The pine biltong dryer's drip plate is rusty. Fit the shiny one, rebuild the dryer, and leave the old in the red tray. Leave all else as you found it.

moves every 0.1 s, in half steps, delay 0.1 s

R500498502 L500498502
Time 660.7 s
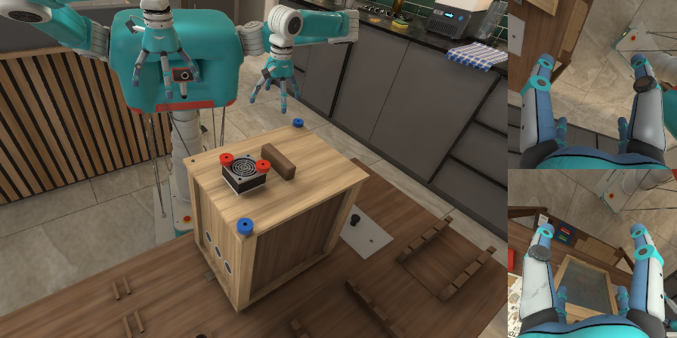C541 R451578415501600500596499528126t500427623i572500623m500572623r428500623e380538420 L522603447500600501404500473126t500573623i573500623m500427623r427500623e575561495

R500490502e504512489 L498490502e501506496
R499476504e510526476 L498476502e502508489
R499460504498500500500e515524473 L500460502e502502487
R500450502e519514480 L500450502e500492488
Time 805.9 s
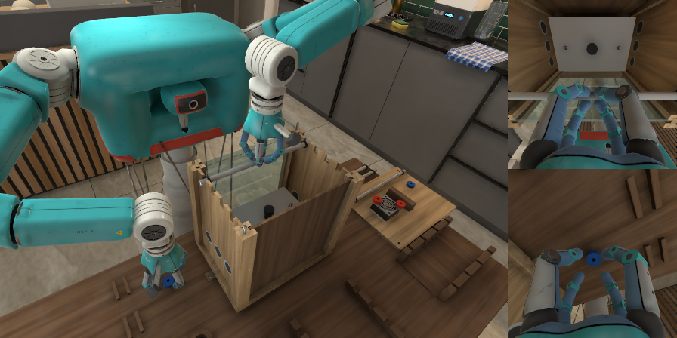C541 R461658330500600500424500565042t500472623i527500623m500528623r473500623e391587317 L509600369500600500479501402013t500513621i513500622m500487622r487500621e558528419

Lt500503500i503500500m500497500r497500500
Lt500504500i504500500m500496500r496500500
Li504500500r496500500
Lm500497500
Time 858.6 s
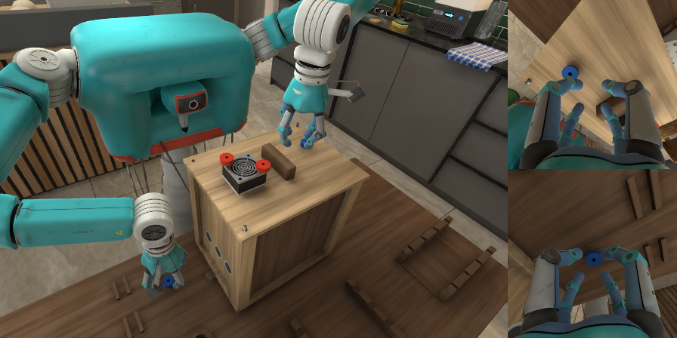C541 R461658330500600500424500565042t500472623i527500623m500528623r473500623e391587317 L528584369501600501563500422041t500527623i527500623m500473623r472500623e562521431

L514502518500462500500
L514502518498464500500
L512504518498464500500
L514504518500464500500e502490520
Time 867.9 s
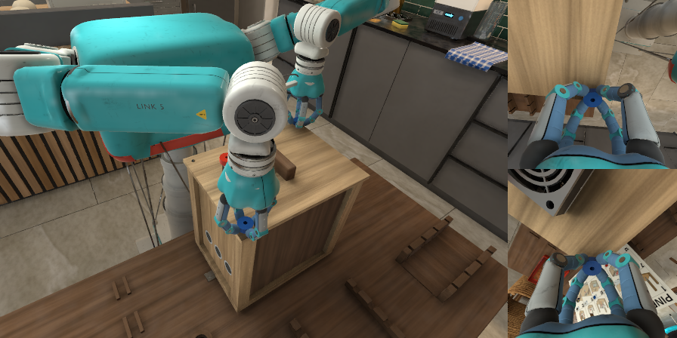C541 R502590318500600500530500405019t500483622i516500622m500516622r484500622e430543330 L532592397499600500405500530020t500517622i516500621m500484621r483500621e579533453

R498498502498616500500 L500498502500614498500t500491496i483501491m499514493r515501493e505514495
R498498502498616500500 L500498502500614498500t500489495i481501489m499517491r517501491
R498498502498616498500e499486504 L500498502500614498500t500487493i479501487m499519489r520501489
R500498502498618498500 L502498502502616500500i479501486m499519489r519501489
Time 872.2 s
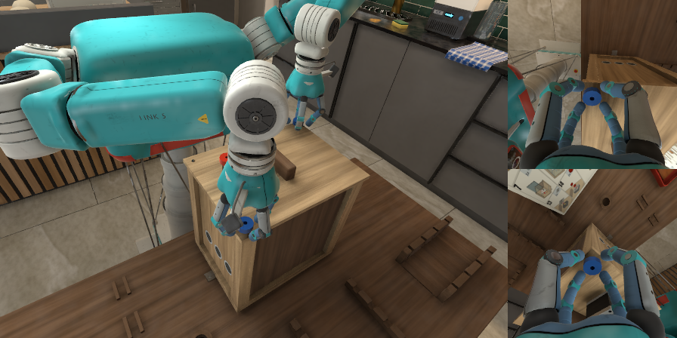C541 R502590318500600500438500578035t500476623i525500623m500524623r476500623e431551328 L532592397500600500600500496036t500525623i524500623m500476623r475500623e568516457

R498498502500432500500 L498498500500434500500e486484503
R498496502500476500500e498494500 L498498502500476500500
hold
hold
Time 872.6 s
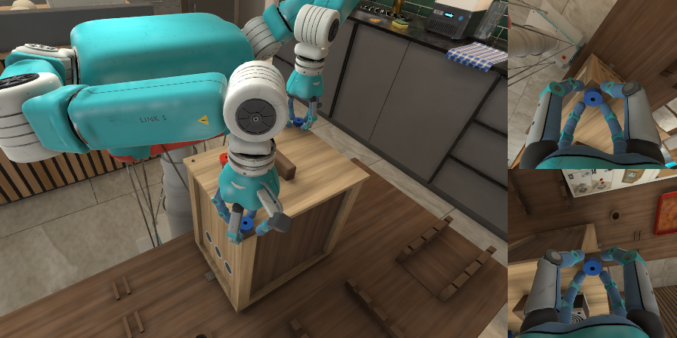C541 R502590318500600500407500536035t500476623i525500623m500524623r476500623e431552327 L532592397500600500589500546036t500525623i524500623m500476623r475500623e566513457

hold
hold
hold
R498498500
hold
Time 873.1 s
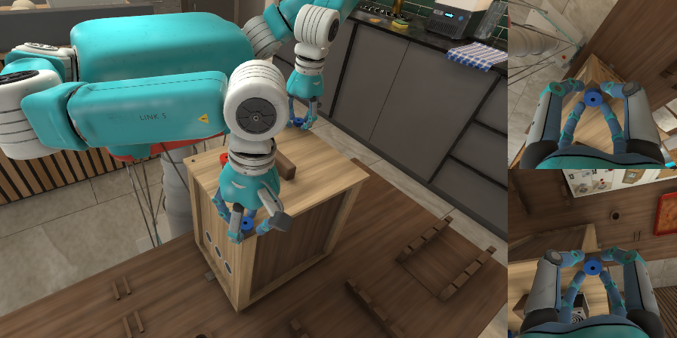C541 R502590318500600500407500536035t500476623i525500623m500524623r476500623e431551327 L532592397500600500589500546036t500525623i524500623m500476623r475500623e566513457

hold
hold
Rt500504500i496500500m500495500r505500500 Lt500496500i494500500m500505500r504500500
R500498502500502500500 L498496500500502500500
Rt500504500r505500500 Lt500496500i494500500m500505500r504500500
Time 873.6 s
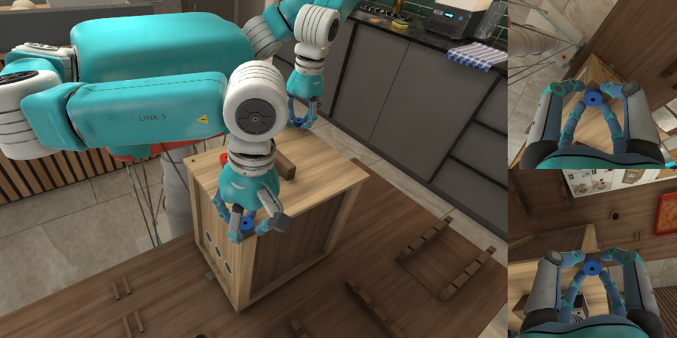C541 R502590318500600500407500537030t500478623i523500623m500522623r479500623e431551327 L532592397500600500589500546030t500522623i521500624m500479623r478500623e566513457

Rt500504500i496500500m500495500r505500500 Lt500496500i496500499m500505500r505500500
Rt500504500i496500500 L500498502500502500500i498500499m500502500r503500500
R498496502500510500500m500499500 L500498502500510500500t500496498i491500496m500507497r507500497
R498496500500550500500t500502499i497500499m500494498r506500498 L498498500498548500500t500494497i488500495m500510495r510500495
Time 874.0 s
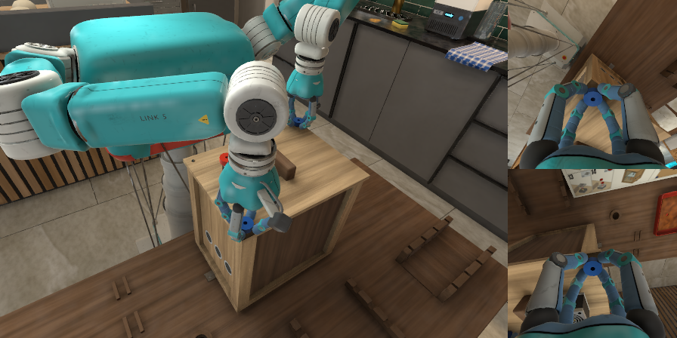C541 R502590318500600500407500538024t500482623i519500623m500519624r482500624e431551327 L532592397500600500590500544024t500519623i518500623m500482623r481500623e566513457

R498498500498590500500t500507496i490500495m500488494r512500494 L498498500498590500500t500492496i486500494m500512494r511500494
R498498502498608500500t500511494i485500492m500482491r518500490 L500496500500610500500t500491496i485500493m500513494r513500494
R498496500500614498500e496490501 L500496500500614498500t500490495i483500491m500515492r515500493
R498496500500614498500m500485492 L500496500498614498500e512518500
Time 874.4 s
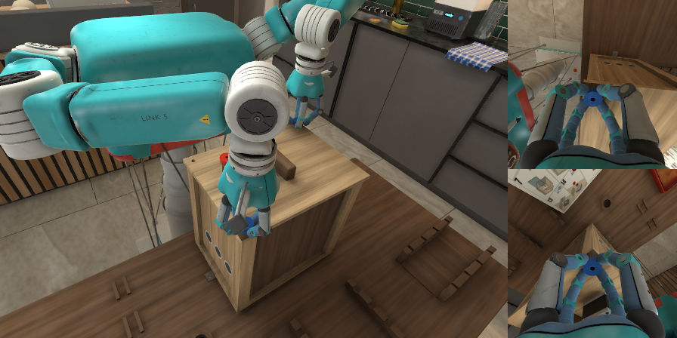C541 R502591318500600500460500592020t500483622i517500622m500517622r484500622e431551328 L532592398500600500595500469020t500518622i517500623m500484622r483500622e570519456

R498496502498614500500i487500494r515500492 L500496500498614500500t500489494i481500489m500517490r516500491
R500496502498614500500t500511494i485500492m500483491r518500490 L500496500500614500500t500487493i479500488m500519489r518500490
R498496502500614498500t500509495i488500494m500486493r516500492 L500496500500614498500i478500487m500520488r520500489
R498496502500614498500r515500492e496490501 L500496500498614498500t500487493e507514497
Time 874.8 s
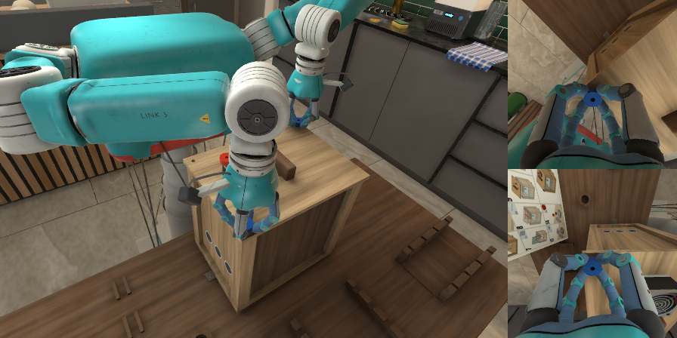C541 R502591318500600500543500590020t500483622i517500621m500516622r484500622e431550328 L532592398500600500539500408020t500517622i516500622m500484622r483500622e573523456

R498496502500614498500 L498496500500614500500
R498496502498614500500 L498496500500614500500
R498496502500614500500 L498496500500614500500
R498496502500614498500e501488504 L498496500498614498500e510514498
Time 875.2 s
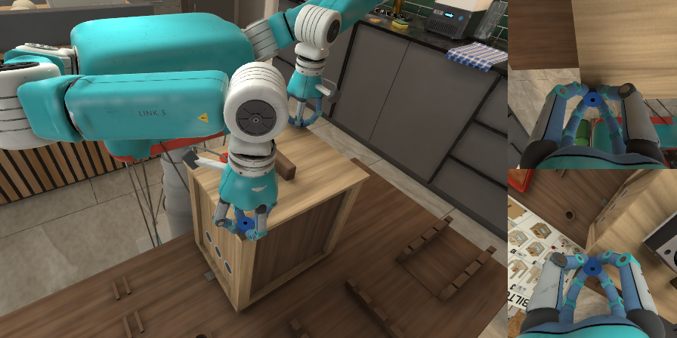C541 R502591318500600500593500537020t500483622i517500621m500516622r484500622e431548328 L532592398500600501466500406020t500517622i516500622m500484622r483500622e575526455

R498496502498614498500 L498496500498616498500
R498496502498614500500 L498496500500614500500
R498496502500614500500t500510495i487499493m500484492r517499491 L498496500500614500500e507514497
R498494502500614498500i488499495m500486493r516499492 L498496502500614500500
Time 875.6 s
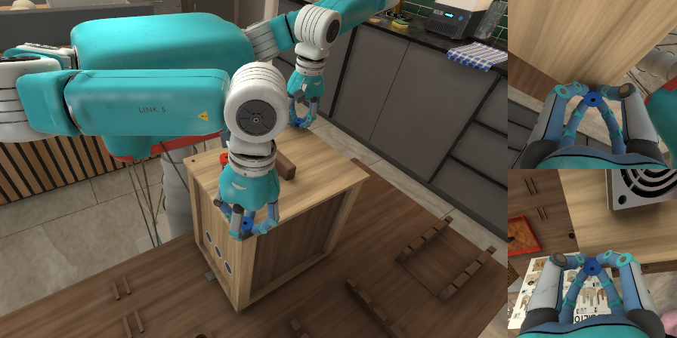C541 R502591318499600500583501444020t500483622i517500621m500516622r484500622e431546329 L532592397500600500403500476020t500517622i516500622m500484622r483500622e577530454

R498494502498612498500r516499492e499486504 L498496502500614498500
R498496502498614498500r516499492 L498496502500614498500
R498496502500614498500 L498496502500614500500e506512497
R498496502500614498500i488499494r516499492 L498496502502614500500
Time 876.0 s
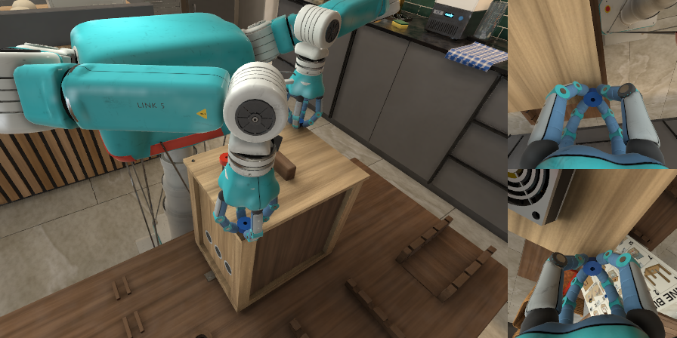C541 R502591318500600500513500401020t500483622i517500622m500517622r484500623e430544329 L532592397500600500418500557020t500517622i516500622m500484622r483500622e579534453

R498496502498614500500e501486506 L500496502500614498500
R500496502498614500500 L501496504500614498500
R500496500500614498500 L501496504500614498500
R498496500500616498500e499486506 L500496502500616500500e506516497
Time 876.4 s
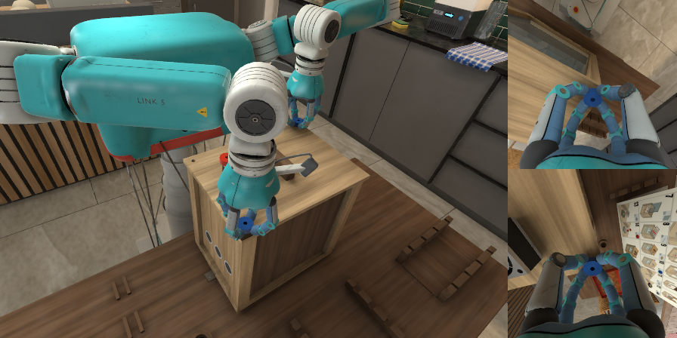C541 R502591318500600500434500425020t500483622i517500622m500517622r484500623e430542330 L532592397500600500490500599020t500517622i516500622m500484622r483500622e581538452

R498494500498606500500i488499494r516499492 L500496502500606500500
R498496500498566500500t500511495i485499493m499484492r518499490 L503496504500566498500
R498496500500524500500t500510495i486499493m499485492r517499491
Ri488499494m499486493r516499492
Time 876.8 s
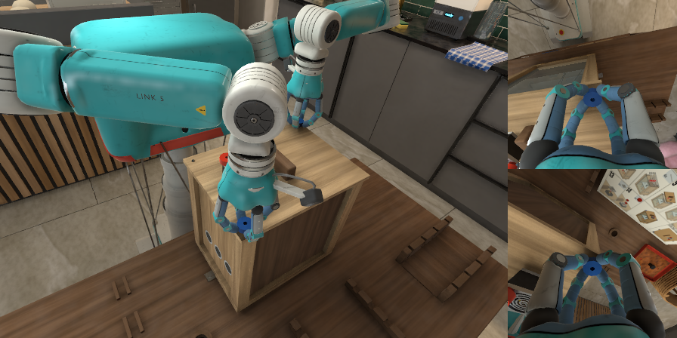C541 R502591318500600500406500467020t500483622i517500622m500516622r484500623e430540331 L532592397500600500540500592020t500517622i516500622m500484622r484500622e581540451

Rt500511495i486499493m499484492r518499490 L502496502500500500500
Rt500510495i488498494m499486493r516498491
Ri487498493m499485492r517498491
Rt500509496i489499495m499488494r514499493 Lt500490495i483500491m500515492r515500492
Rt500503499i496500498m500496498r505500498 Lt500496499i494500498m500505498r505500498
